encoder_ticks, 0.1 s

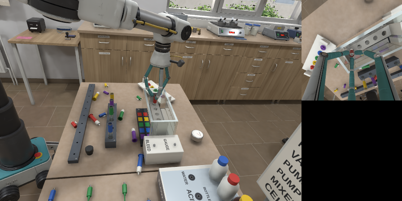R joints 73 56 -85 58 -93 77 0, 597 -467 114, 0 0 -100, -100 -4 0, 20, tips 0 -16 199, 14 9 199, -14 9 199. Torso joints 474. Base. Camera 151 -961 526, 54 63 -55, 80 -59 10
2876,2688,1076,2707,985,2919,2044,20,0,-16,199,14,9,199,-14,9,199,474,0,0,2048

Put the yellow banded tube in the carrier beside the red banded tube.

2901,2723,1080,2784,979,2951,2086,30,0,-21,200,19,11,199,-19,11,199,474,0,0,2048
